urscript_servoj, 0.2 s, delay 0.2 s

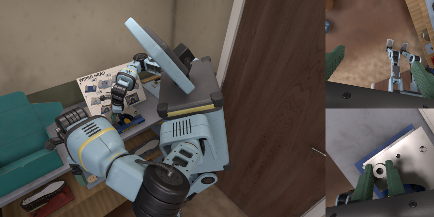R joints 103 42 -94 121 66 -78 63, 450 -141 958, 30 8 -95, 32 -95 2, 20. L joints -4 123 39 114 123 -88 41, 384 340 1184, 0 0 -100, 0 -100 0, 110. Torso joints 471. Base. Camera 133 712 1770, 1 -77 -64, -100 -4 3
servoj([1.7923, 0.7353, -1.6474, 2.1190, 1.1540, -1.3630, 1.1030]) # right
rq_move(208) # right
servoj([-0.0733, 2.1461, 0.6754, 1.9876, 2.1411, -1.5436, 0.7092]) # left
rq_move(0) # left
set_torso([0.471])
set_base([0.000, 0.000, 0.0000])

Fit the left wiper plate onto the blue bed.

servoj([1.7880, 0.7358, -1.6406, 2.1085, 1.1739, -1.3604, 1.0908]) # right
rq_move(255) # right
servoj([-0.0715, 2.1450, 0.6756, 1.9883, 2.1411, -1.5445, 0.7094]) # left
set_base([0.000, 0.000, 0.0001])
